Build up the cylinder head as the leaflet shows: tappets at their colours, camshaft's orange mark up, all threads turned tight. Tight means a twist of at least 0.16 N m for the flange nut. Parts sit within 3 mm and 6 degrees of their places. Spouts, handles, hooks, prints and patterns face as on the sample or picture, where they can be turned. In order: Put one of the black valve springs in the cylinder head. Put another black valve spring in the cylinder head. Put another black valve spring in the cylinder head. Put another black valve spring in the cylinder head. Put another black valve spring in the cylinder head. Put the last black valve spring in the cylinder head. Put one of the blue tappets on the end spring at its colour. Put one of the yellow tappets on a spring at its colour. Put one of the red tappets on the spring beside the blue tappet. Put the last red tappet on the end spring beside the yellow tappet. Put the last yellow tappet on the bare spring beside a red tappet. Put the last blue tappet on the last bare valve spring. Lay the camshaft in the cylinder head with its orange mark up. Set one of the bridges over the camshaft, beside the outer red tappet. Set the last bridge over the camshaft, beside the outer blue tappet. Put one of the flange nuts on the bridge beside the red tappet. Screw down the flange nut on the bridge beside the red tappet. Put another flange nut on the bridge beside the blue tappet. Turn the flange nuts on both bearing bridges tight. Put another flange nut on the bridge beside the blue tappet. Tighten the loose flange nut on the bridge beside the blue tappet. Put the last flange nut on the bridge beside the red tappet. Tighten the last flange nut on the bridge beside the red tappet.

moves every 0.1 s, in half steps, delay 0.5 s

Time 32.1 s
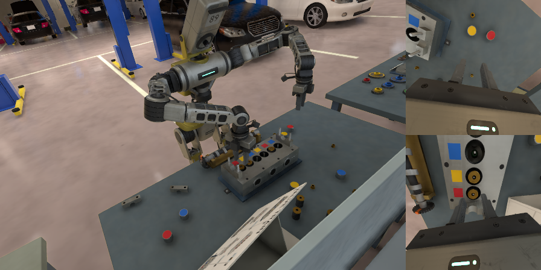C535 R518655421500600500574500433035e448582417 L599643486500600500567500574034e603576557

R500486500
hold
hold
hold
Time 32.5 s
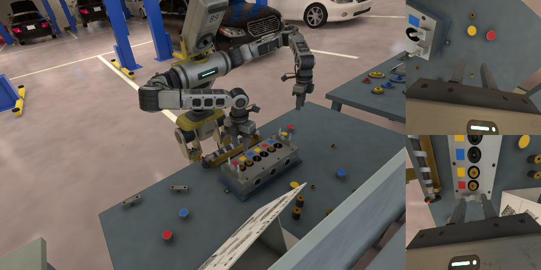C535 R518640421500600500574500433035e446575418 L599643486500600500567500574034e603576557

hold
B500500498
B500500491
B500500480
B500500469
L498500498 B500500459
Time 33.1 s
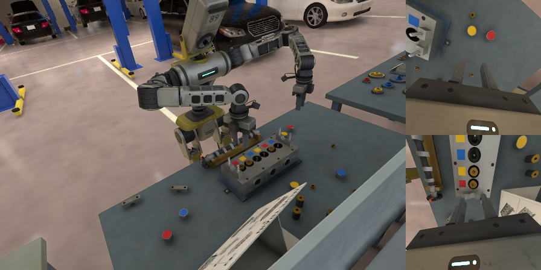C535 R518638421500600500574500433035e446574418 L599643486500600500567500574034e603576557

B500500450
R498500500 L500500498 B501500443
L500500498 B501500436
R498500498 B501500430
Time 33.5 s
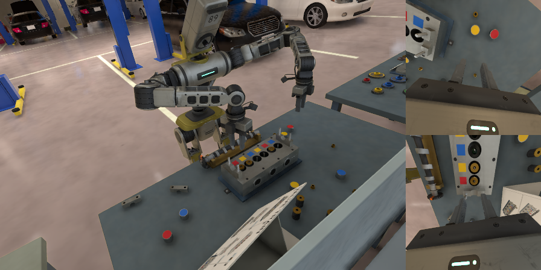C535 R511638419500600500570500429035e440574420 L596643480500600500571500570034e605576550

B500500425
R498500500500502500500 B500500423
B501500421
B501500421
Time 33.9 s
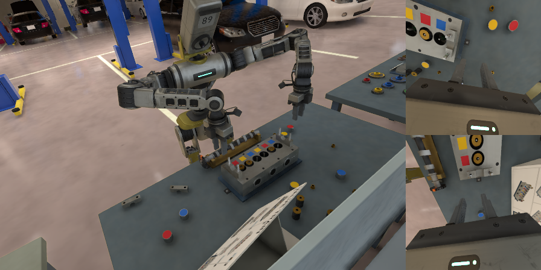C535 R492638414500600500557500418035e422574428 L586643460500600501582500557034e606576528

B501500422
L498498500 B501500425
B501500429
L500500500 B500500435
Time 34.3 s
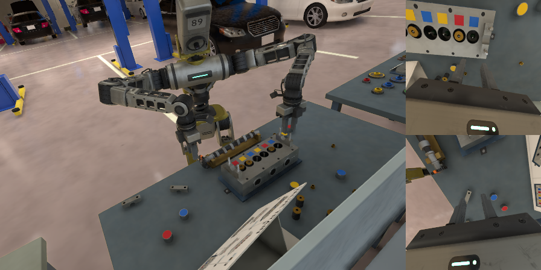C535 R464638414500600500536500407035e399574444 L566643437500600501593500537034e602576498

B500500441
R502498500 B500500449
L502500500 B501500458
B501500468
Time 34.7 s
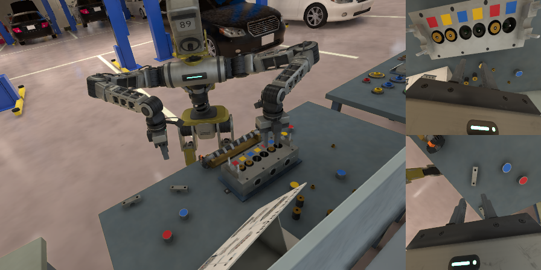C535 R438638420500600500513500401035e381574464 L542643419500600501599500515034e591576470

L502500500 B500500478
R502500500500498500500 B500500488
R504500500 L504500502
hold
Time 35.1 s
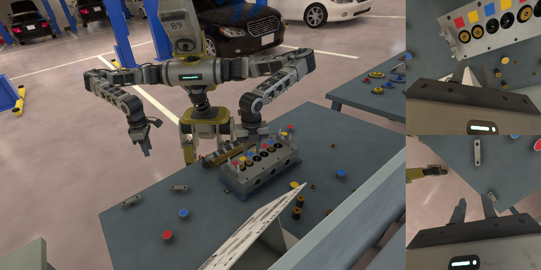C535 R421638428500600500497500400035e372574480 L523643410500600500600500499034e580576453

hold
hold
R498500500 L498500500
hold
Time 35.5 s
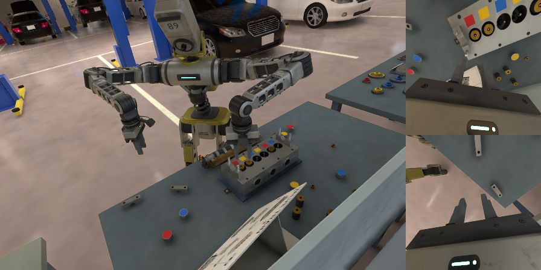C535 R417638430500600500494500400035e370574485 L519643408500600500600500494034e577576448

hold
hold
L508504498500498500511
L518510491500496500500
L533522484500494500500
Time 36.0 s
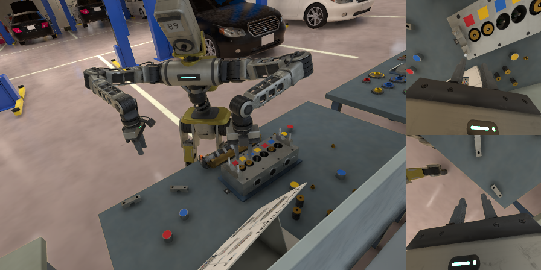C535 R417638430500600500494500400035e370574484 L519643408500600500600500494034e577576449

L547530478500490500500
L563538469500486500500
L572544465500484500500e523536515
L576548462500484500500e519532513
L576548464500484500500
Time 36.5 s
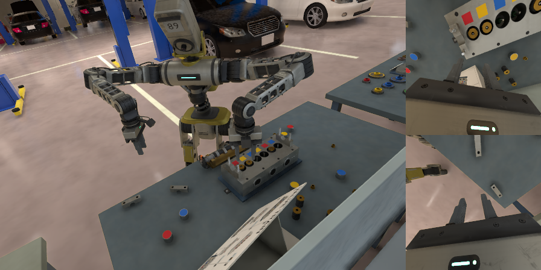C535 R417638430500600500494500400035e370574484 L522645406500600500600500497045e578578450

L574546462498484500500
L574546462498484500500
L576546464500484500500
L574546464500484498500
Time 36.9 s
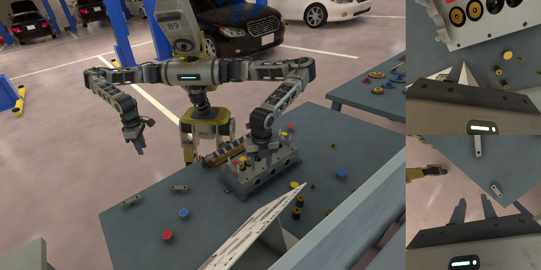C535 R417638430500600500494500400035e370574484 L537655399500600501600500508045e583584453

L564540467498484498500
L553534473498488500500
L537524482500492500500
L523514489500494500500
